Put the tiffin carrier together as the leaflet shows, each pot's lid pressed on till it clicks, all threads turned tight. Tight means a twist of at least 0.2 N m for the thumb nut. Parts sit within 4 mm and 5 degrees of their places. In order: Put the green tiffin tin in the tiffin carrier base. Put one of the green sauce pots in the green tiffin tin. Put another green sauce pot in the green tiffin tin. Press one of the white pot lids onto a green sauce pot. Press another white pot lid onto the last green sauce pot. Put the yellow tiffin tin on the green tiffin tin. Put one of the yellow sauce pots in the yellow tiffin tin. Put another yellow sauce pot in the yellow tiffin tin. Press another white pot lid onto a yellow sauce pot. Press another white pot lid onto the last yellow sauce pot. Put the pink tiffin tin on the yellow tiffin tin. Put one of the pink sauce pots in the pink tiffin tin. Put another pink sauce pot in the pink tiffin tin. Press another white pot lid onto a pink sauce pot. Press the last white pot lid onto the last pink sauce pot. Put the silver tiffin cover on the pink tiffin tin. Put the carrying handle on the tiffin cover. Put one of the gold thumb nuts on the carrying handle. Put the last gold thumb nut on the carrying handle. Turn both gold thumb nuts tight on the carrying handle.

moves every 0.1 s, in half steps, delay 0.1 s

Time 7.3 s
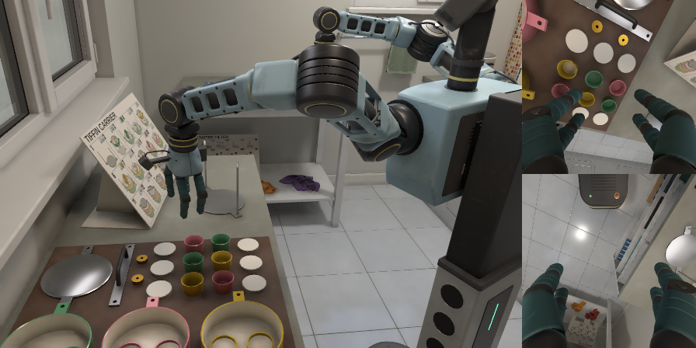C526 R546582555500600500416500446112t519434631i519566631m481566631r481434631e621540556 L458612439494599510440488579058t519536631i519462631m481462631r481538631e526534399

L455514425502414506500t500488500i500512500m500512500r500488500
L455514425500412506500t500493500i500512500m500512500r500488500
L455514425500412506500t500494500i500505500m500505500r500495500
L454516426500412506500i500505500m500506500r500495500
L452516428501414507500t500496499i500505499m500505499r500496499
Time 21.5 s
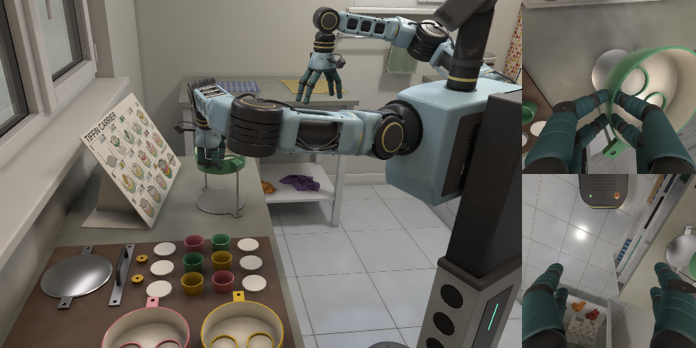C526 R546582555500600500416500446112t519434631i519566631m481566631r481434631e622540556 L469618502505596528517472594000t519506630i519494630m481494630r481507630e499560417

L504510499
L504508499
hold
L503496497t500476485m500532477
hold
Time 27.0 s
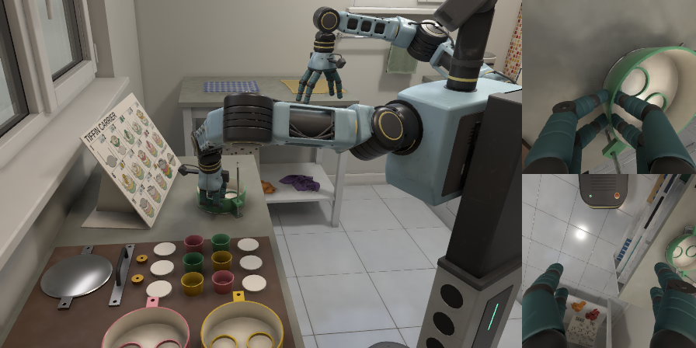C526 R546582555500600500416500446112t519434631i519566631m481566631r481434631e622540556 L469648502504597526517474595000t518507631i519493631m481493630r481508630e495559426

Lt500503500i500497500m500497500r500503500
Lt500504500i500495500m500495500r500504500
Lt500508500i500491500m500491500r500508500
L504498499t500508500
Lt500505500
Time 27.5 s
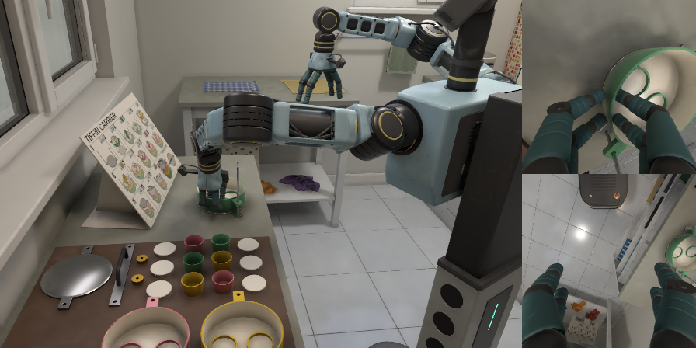C526 R546582555500600500416500446112t519434631i519566631m481566631r481434631e622540556 L469648502504596526517474595014t518516631i519485631m481485631r481515631e495559426

Lr500502500
hold
L503494497498500501500t500506500i500493500m500493500r500506500
L503474497493500501500t500514500i500485500m500485500r500514500
L504448499487500503500
L504416502480500504500m500491500r500509500
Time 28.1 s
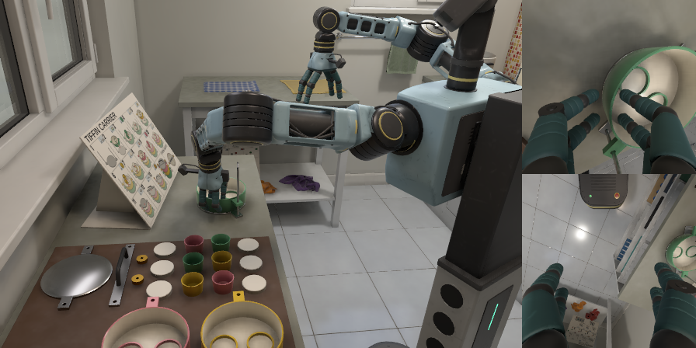C526 R546582555500600500416500446112t519434631i519566631m481566631r481434631e622540556 L469645502504597523518477596041t518529631i519472631m481472631r481527631e496558426

L504392502478500505500
L504376502477500504500i500499500
L504370499477500504500
L505368491477498504500
L508374475479494502500
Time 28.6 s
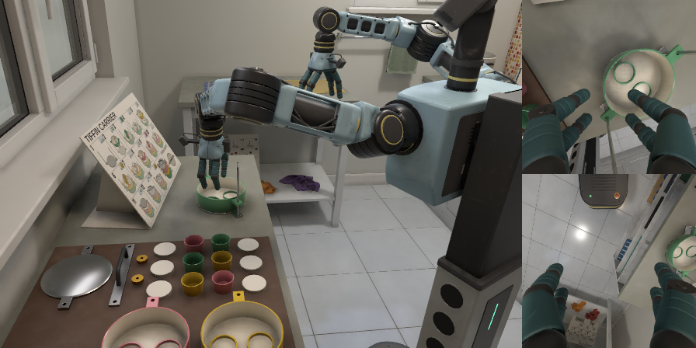C526 R546582555500600500416500446112t519434631i519566631m481566631r481434631e622540556 L469623502501600509518491598047t518531631i519468631m481469631r481531631e499545429

L515402443484486500500e519484460
L521440410492480499500e518524419
L525490387497474500500e520558394
L526530384497472500500e534540398
L528560390497472500500e548498423
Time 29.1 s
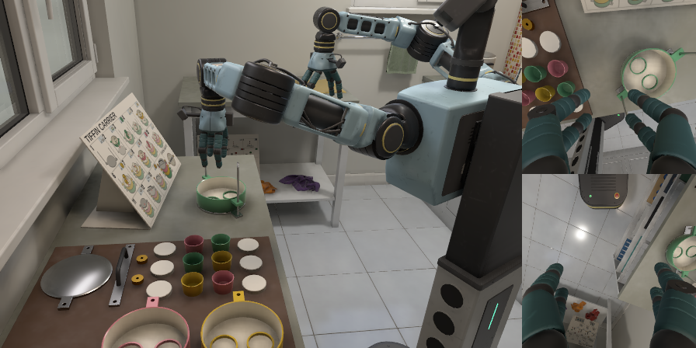C526 R546582555500600500416500446112t519434631i519566631m481566631r481434631e621540556 L472608486499600501505499600047t518531631i519468631m481469631r481531631e504549413

L529576397497472500500
L527584402499472498500
L524590407499472498500
L519594416499478498500
L515596430499484498500
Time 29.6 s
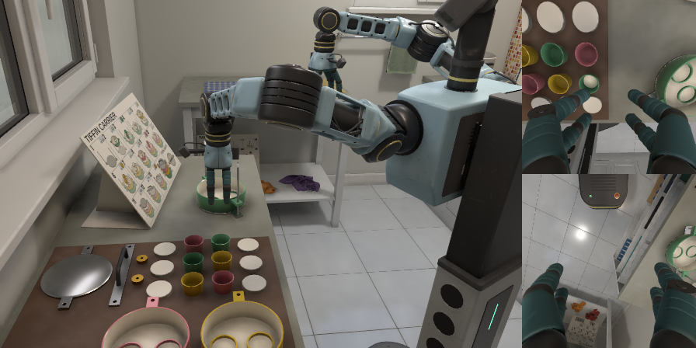C526 R546582555500600500416500446112t519434631i519566631m481566631r481434631e621540556 L476625465499600501485499599047t518531631i519468631m481469631r481531631e515542403

L511584454
L508568475
L507540489
hold
hold
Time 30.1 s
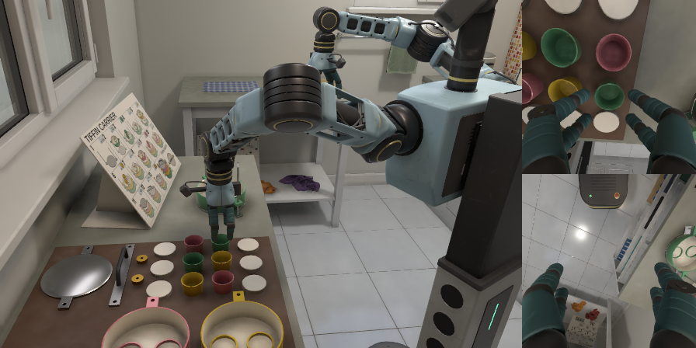C526 R546582555500600500416500446112t519434631i519566631m481566631r481434631e622540556 L478641457500600500480500598047t518531631i519468631m481469631r481531631e513543404

hold
L503498500
L501502502
L501514502
L500528503498500501500
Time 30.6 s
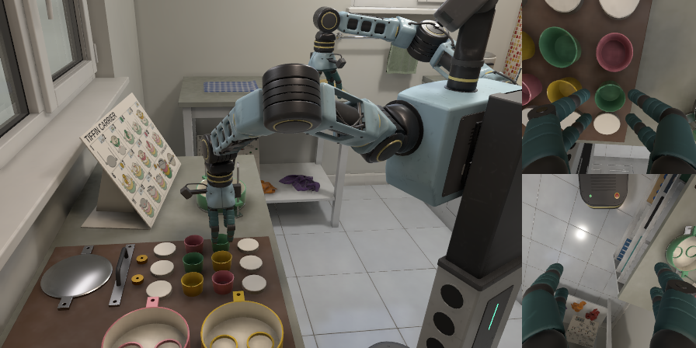C526 R546582555500600500416500446112t519434631i519566631m481566631r481434631e621540556 L478642457500600500480500598047t518531631i519468631m481469631r481531631e513543404

L501532502
L501530502
hold
L502508499
hold
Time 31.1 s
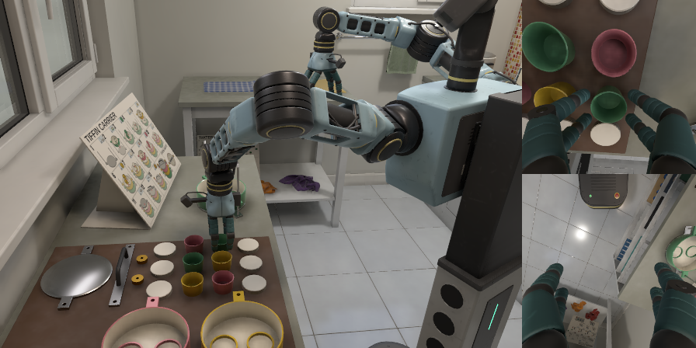C526 R546582555500600500416500446112t519434631i519566631m481566631r481434631e622540556 L477647457500600499480500598047t518531631i519468631m481469631r481531631e510546405

Lt500495500i500505500m500505500r500495500
Li500510500m500510500
L503498500t500495500i500505500m500505500r500495500
Lt500495500i500505500m500504500r500495500
Lt500495500i500503500m500503500r500495500
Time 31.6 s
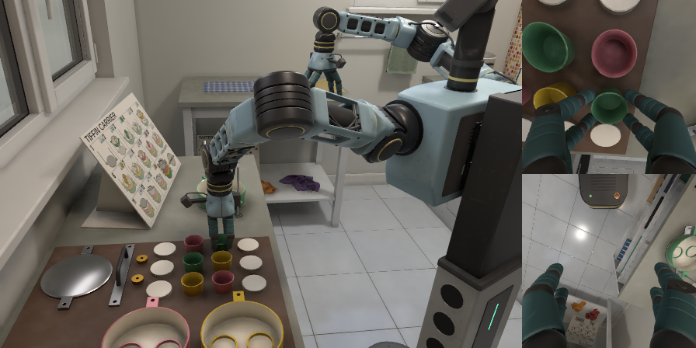C526 R546582555500600500416500446112t519434631i519566631m481566631r481434631e621540556 L477648457500600500480500598034t518525631i519475631m481475631r481526631e510546405

Lt500495499i500509498m500509498r500492498
Lt500489496i500519494m500519494r500482494
Lt500485494i500525490m500525490r500475490
Lt500488496i500519493m500519493r500480493
Lt500491497i500516494m500516494r500483494
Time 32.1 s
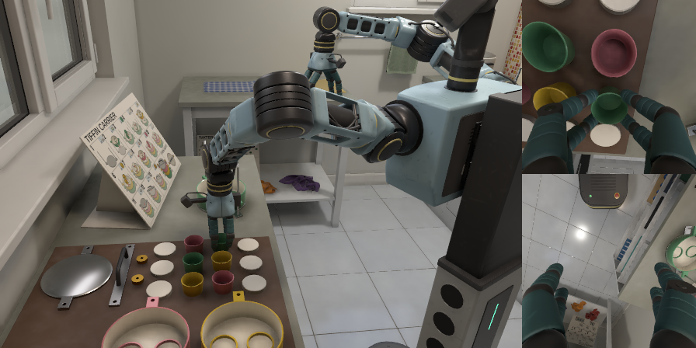C526 R546582555500600500416500446112t519434631i519566631m481566631r481434631e621540556 L477647458500600500480500598026t519521630i519479630m481479630r481522630e510546405

Lt500492498i500515495m500515495r500485495
Lt499493498i500514495m500514495r500486495
Li500513496m500513496r500486496
Lr500487496
Lt500493498
hold
hold
L501498502
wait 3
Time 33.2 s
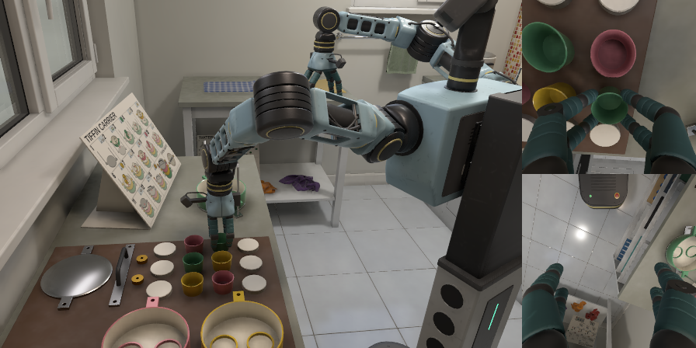C526 R546582555500600500416500446112t519434631i519566631m481566631r481434631e622540556 L477647458500600500480500598026t519522630i519479630m481479630r481522630e510547405

L504474499
L503448500
L502414509
L501394517
L499384540500494500500
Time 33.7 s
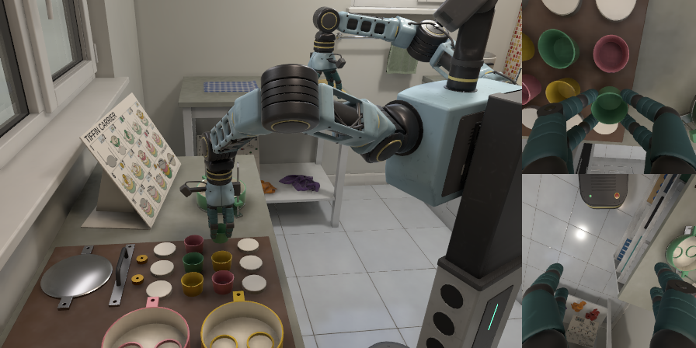C526 R546582555500600500416500446112t519434631i519566631m481566631r481434631e622540556 L477633460499600500480500598026t519522630i519479630m481479630r481522630e514542404

L498386559500486500500
L495392578500480500500
L494398586502476499500
L493406595502476499500
L494414602502474499500
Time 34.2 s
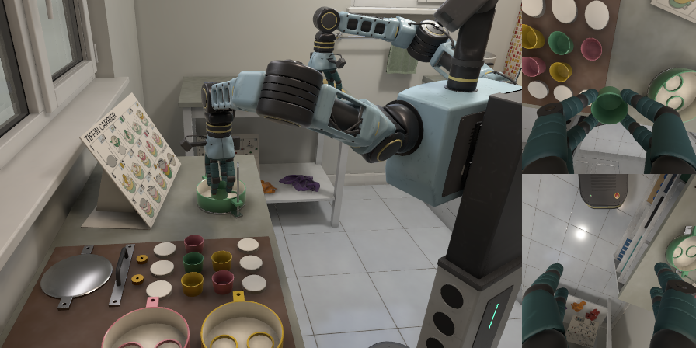C526 R546582555500600500416500446112t519434631i519566631m481566631r481434631e621540556 L476611477499600499466500594026t519521630i519480630m481480630r481522630e510543408

L492432611500474500500e443510582
L490452618502472499500t499494499i501511497m501510497r501488497e458474606
L490476628503474500500t499495499i501510497m501510497r501489497
L493494634503474500500i501509497m501509497r501490497
L493516634503478500500i501509497m501508497r501490497
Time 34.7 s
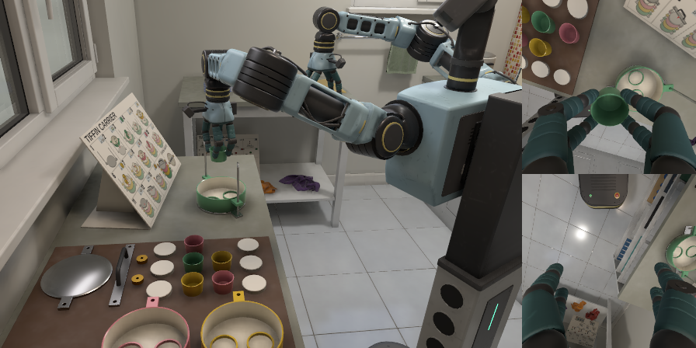C526 R546582555500600500416500446112t519434631i519566631m481566631r481434631e622540556 L473603500500600499450501586026t519522630i519480630m481480630r481522630e502538430

L492538624503480500500t499496499i501508498m501507498r501491498
L495572596i501507498m501507498r501492498
L496600564i501507498m501507498r501492498
L499618530504498502500t499497499i501507498m501507498r501492498
L501620510i501507498m501507498r501492498
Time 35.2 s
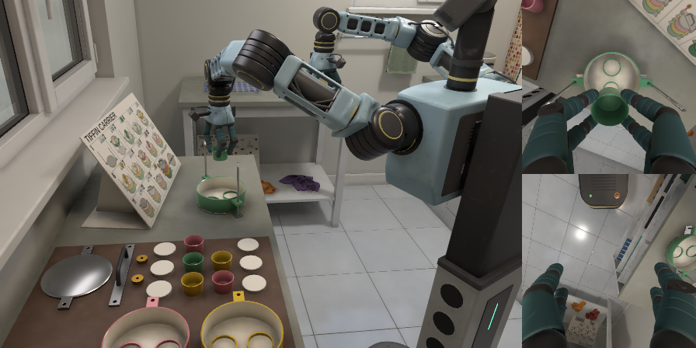C526 R546582555500600500416500446112t519434631i519566631m481566631r481434631e622540556 L472618519500600499443501582026t519522630i519480630m481480630r481522630e500539452

L501602502t499496499i501507498m501507498r501492498
L502580499i501508498m501508498r501491498
L502548499t499495498i501508497m501508497r501490497
Li501508497m501508497r501490497
Lt499495499i501508497m501508497r501491497
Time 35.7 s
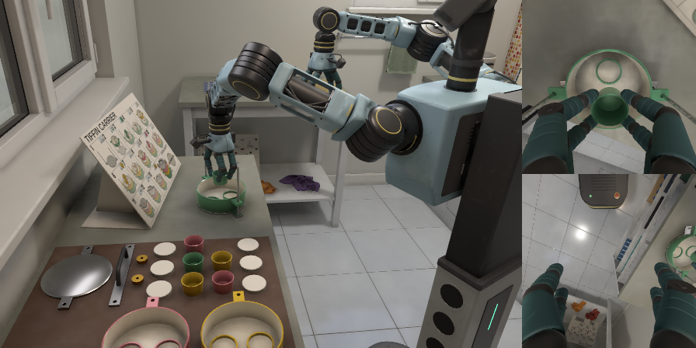C526 R546582555500600500416500446112t519434631i519566631m481566631r481434631e622540556 L472634520500600500442500582026t519522630i519480630m481480630r481522630e498544456

Li501510497m501510497r501489497
L503498497t500493498i501512496m501512496r501488496
L500498497i501512496m501512496r501488496
L486502486i501511496m501511496r501488496
L469508476i501511496m501511496r501488496
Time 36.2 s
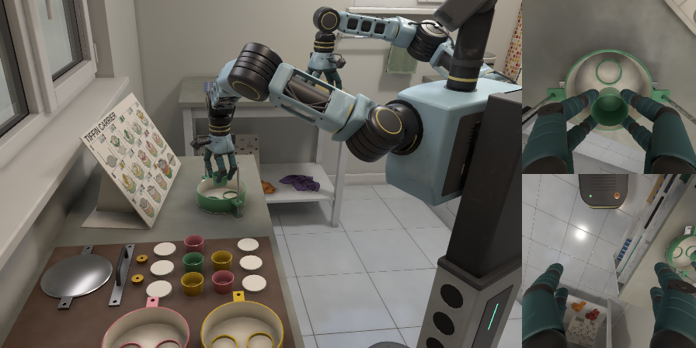C526 R546582555500600500416500446112t519434631i519566631m481566631r481434631e622540556 L471634519500600500442500582025t519521630i519480630m481480630r481522630e498544456

L466528471t499494499i501511497m501511497r501488497
L471544475i501511496m501511496r501488496
L484554484i501511496m501511496r501488496
L494552492i502511497m502511497r502488497
L502542499t499495499i502510497m502509498r502489497
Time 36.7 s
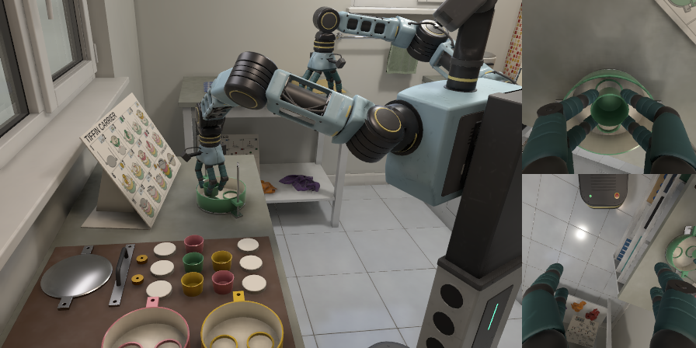C526 R546582555500600500416500446112t519434631i519566631m481566631r481434631e622540556 L465643515500600500442500582025t519521630i519480630m481480630r481522630e496549456

L503528500i502509497m502509498r502490497
L502514499i502509497m502508497r502491497
Lt499496499i502508498m502508498r502491498
Lt499497499i502507498m502507498r502492498
L504498499i502507498m502507498r502492498
Li502507498m502506498r502493498
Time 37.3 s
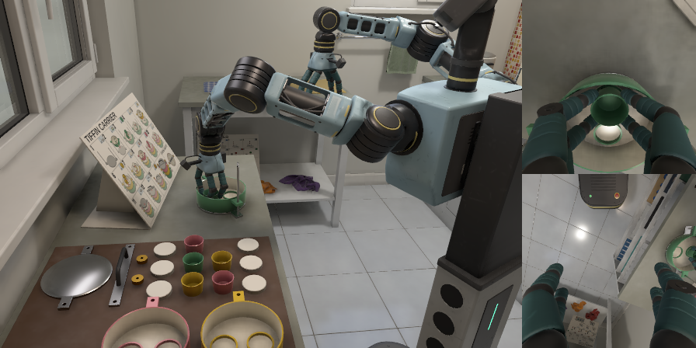C526 R546582555500600500416500446112t519434631i519566631m481566631r481434631e622540556 L465647515499600500442500582026t519522630i519480630m481480630r481522631e496551457

Lt500498499i501505498m501505498r501494498
Lt500499500i500502500m500502500r500498500
Lt500501500i500499500m500499500r500501500
Lt500503500i500497500m500497500r500503500
Lt500505500i500495500m500495500r500505500
Lt500506500i500493500m500493500r500506500
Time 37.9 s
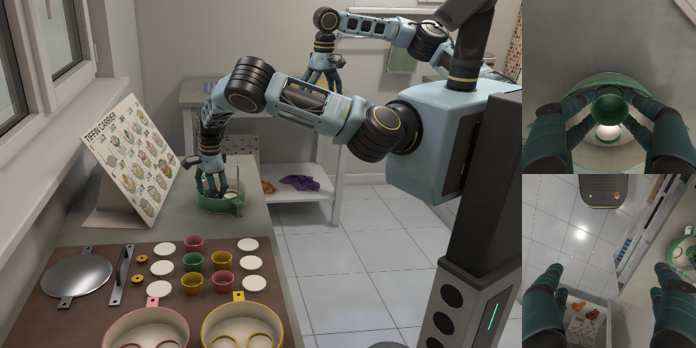C526 R546582555500600500416500446112t519434631i519566631m481566631r481434631e622540556 L465647515499600500442500582032t519525630i519476630m481476630r481525631e496551457

Lt499507500
Lt499506501i500496501m500496501r500502500
L502494499t499507501i500494501m500496501r500503500
L502474499t500506501i500494501
L502448499i500494500m500498500
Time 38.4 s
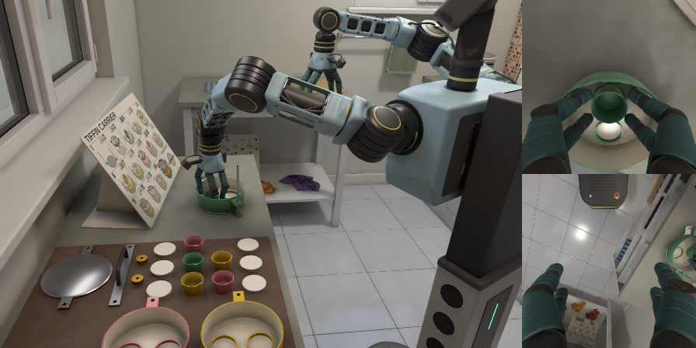C526 R546582555500600500416500446112t519434631i519566631m481566631r481434631e622540556 L465646515499600500442500582048t518534631i519469631m481469631r481530631e496550457

L502414499t501501500i500497500e505474475
L504390499t500497500i500501500
L506374498
L505368496t500497500
L504368483499502498500
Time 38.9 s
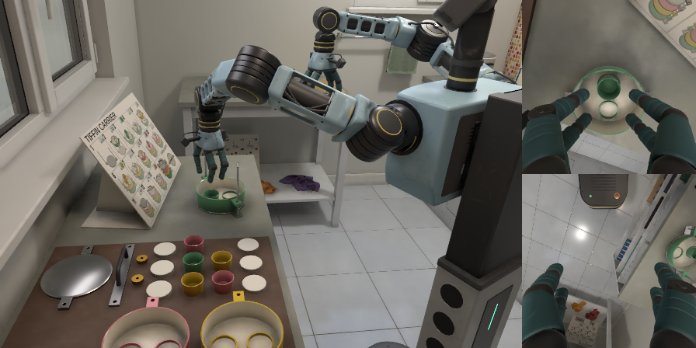C526 R546582555500600500416500446112t519434631i519566631m481566631r481434631e622540556 L465624515499600500442499582048t518532631i519468631m481468631r481531631e498542450

L503376463
L502408428499504498500
L502448397499508498500
L501490377500510500500
L501516368497510500500
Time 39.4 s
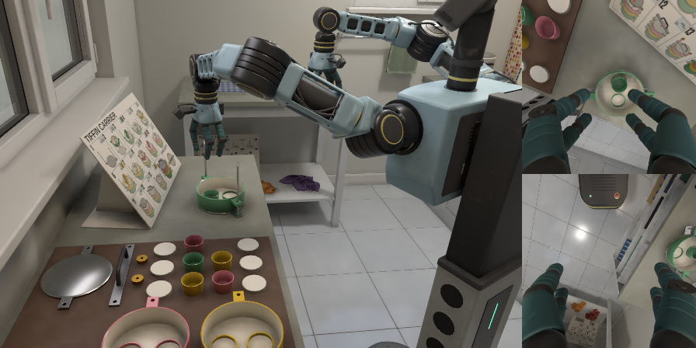C526 R546582555500600500416500446112t519434631i519566631m481566631r481434631e621540556 L465607499499600501445499584047t518531631i519468631m481468631r481531631e501540431

L503536370497510500500
L504546374497512500500
L506552380497514500500
L508552379497514500500
L507552374497512500500
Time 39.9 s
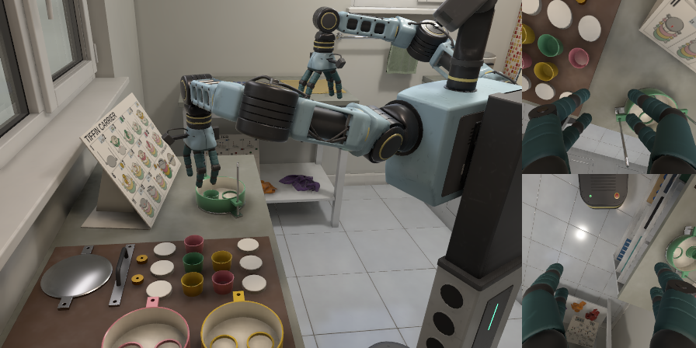C526 R546582555500600500416500446112t519434631i519566631m481566631r481434631e622540556 L464616473499600501453499588047t518531631i519468631m481468631r481531631e506549409

L504552371497510500500
L502554372497510500500
L501556377497510500500
L501566389
L501574405
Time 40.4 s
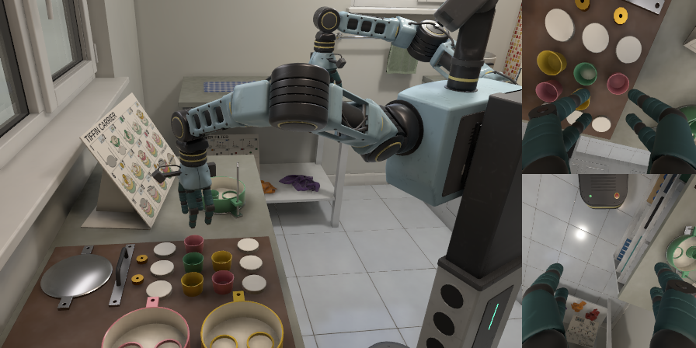C526 R546582555500600500416500446112t519434631i519566631m481566631r481434631e621540556 L464631444500600500460500591047t518531631i519468631m481468631r481531631e517542401

L503572435498502501500
L503562463
L503540485
hold
hold
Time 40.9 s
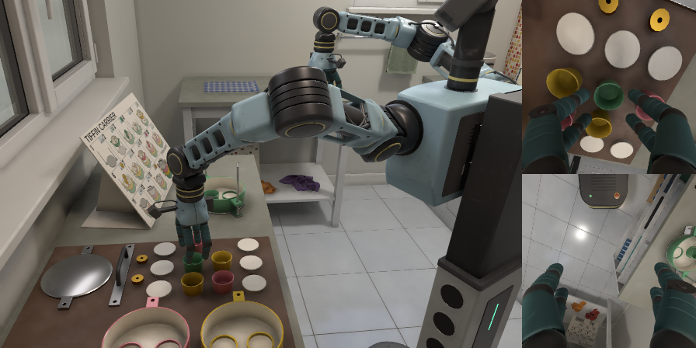C526 R546582555500600500416500446112t519434631i519566631m481566631r481434631e622540556 L464641438500600500460500592047t518531631i519468631m481468631r481531631e516543400

hold
hold
L502514499
L500528500
L500536500
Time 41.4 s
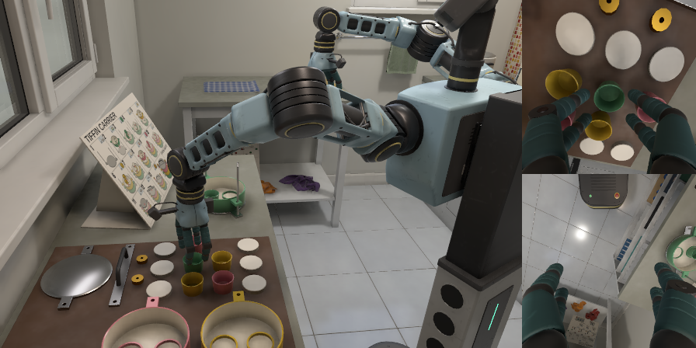C526 R546582555500600500416500446112t519434631i519566631m481566631r481434631e622540556 L464643438500600500460500592047t518531631i519468631m481468631r481531631e515544401

L500530500
L503518500
hold
L504500499
Lt500495500i500505500m500505500r500495500
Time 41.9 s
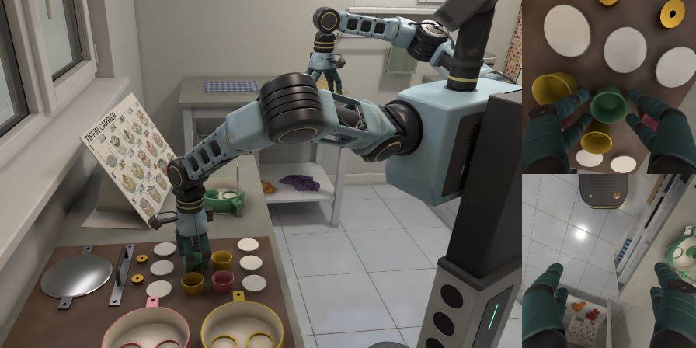C526 R546582555500600500416500446112t519434631i519566631m481566631r481434631e622540556 L464647438500600500460500592047t518531631i519468631m481469631r481531631e514546401

hold
Lt500494500i500505500m500505500
Lt500494500i500506500m500505500r500495500
Li500506500m500505500r500495500
Lm500504500
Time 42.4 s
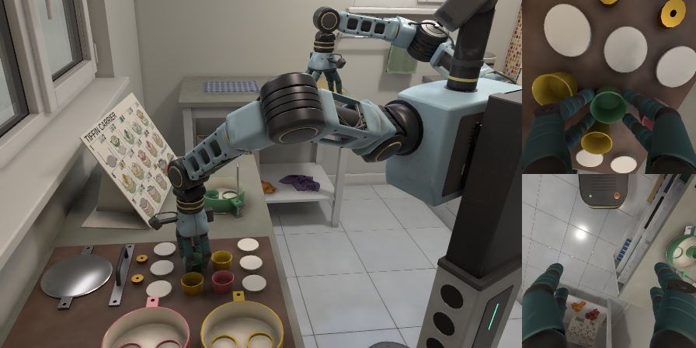C526 R546582555500600500416500446112t519434631i519566631m481566631r481434631e622540556 L464647438500600500460500592032t518523632i519475631m481475631r481525631e514546401

Lt500494498i500508498m500508498r500493499
Lt500490496i500514495m500513495r500488496
Lm500512496
Lt500495498i500508497m500507498r500494498
Lt500495499
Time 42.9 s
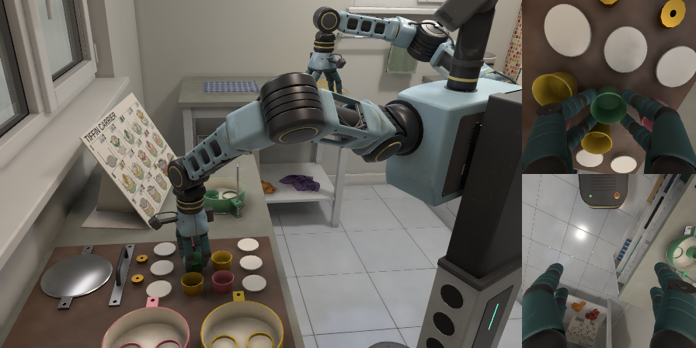C526 R546582555500600500416500446112t519434631i519566631m481566631r481434631e622540556 L464647438500600500460500592028t519522630i519477631m481477630r481522630e514546401

Lt500494499i500509498m500509498r500492498
Lt500492498i500511497m500510497r500490497
hold
L503494500t500493498r500491497
L503472500i500510497
L503446503
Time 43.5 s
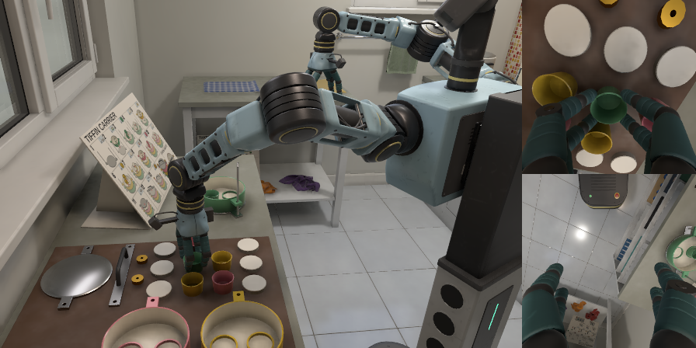C526 R546582555500600500416500446112t519434631i519566631m481566631r481434631e622540556 L464647438500600500460500592028t519522630i519477631m481477630r481522630e514546401

L505414512
L510396528
L518392555500498500500i500512497m500511497r500490498
L523402583502496499500t500491498i500513496m500512497r500489497
L527414603500492497500t500490497i500515495m500514495r500487496
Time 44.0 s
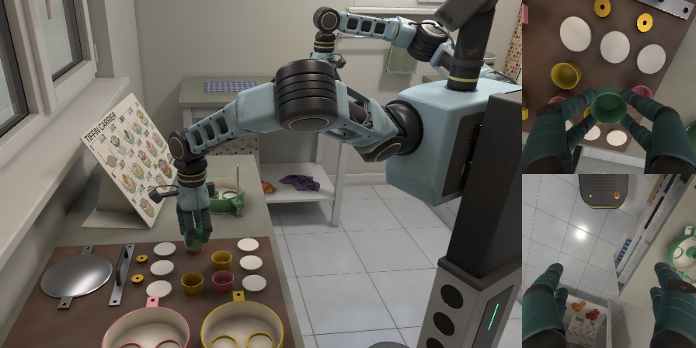C526 R546582555500600500416500446112t519434631i519566631m481566631r481434631e622540556 L465628444499600500460500592028t519522630i519477631m481477630r481522630e519539400

L529424612500492497500m500514496
L530430616502490499500t499491497i500514496m500513496r500488496
L531432618502490499500i500513496
L532434619502490499500
L534438621502490499500
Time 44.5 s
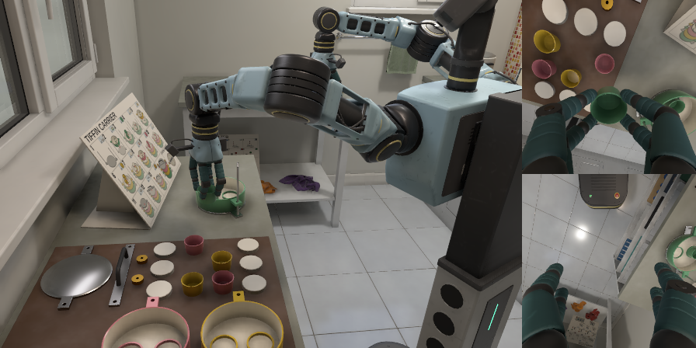C526 R546582555500600500416500446112t519434631i519566631m481566631r481434631e621540556 L471611470500600499453501588028t518521630i519477631m481478630r481522630e512540407

L533448624503490500500
L532460625503490500500
L533476629503490500500
L534488634502490499500
L537496637502490499500
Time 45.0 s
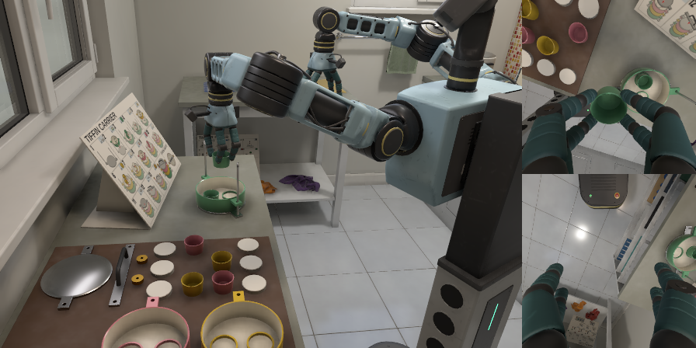C526 R546582555500600500416500446112t519434631i519566631m481566631r481434631e622540556 L477603494499600499448501585028t518521630i519477631m481478630r481522630e504538426

L538502638503490500500
L537516637504492499500e499484629
L534534628504494499500e489516617
L527568600504496499500e479542596
L520598570e478550573
